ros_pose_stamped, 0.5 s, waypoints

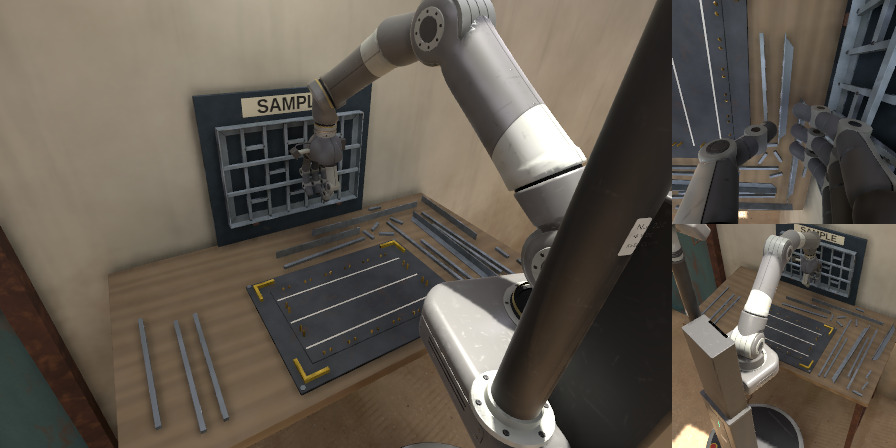R 685 249 198, 6 2 -100, 94 34 6, 18, tips 0 -22 176, 30 20 178, 0 20 178, -30 20 178. Base. Camera -252 412 680, 83 -18 -53, -20 -98 3
pose: {position: {x: 0.6846, y: 0.2490, z: 0.1981}, orientation: {x: 0.573, y: 0.819, z: 0.025, w: 0.018}}
gripper: {position: 0.0180}
thumb: {thumb_x: 0.0000, thumb_y: -0.0218, thumb_z: 0.1761}
index: {index_x: 0.0303, index_y: 0.0195, index_z: 0.1781}
middle: {middle_x: 0.0000, middle_y: 0.0195, middle_z: 0.1780}
ring: {ring_x: -0.0303, ring_y: 0.0195, ring_z: 0.1780}
base: {forward: 0.0000, left: 0.0000, turn_left: 0.000}

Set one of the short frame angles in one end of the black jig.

pose: {position: {x: 0.6877, y: 0.2516, z: 0.0304}, orientation: {x: 0.580, y: 0.814, z: 0.028, w: 0.021}}
gripper: {position: 0.0182}
index: {index_x: 0.0303, index_y: 0.0198, index_z: 0.1781}
middle: {middle_x: 0.0000, middle_y: 0.0198, middle_z: 0.1781}
ring: {ring_x: -0.0303, ring_y: 0.0198, ring_z: 0.1781}
base: {forward: 0.0002, left: 0.0000, turn_left: 0.000}
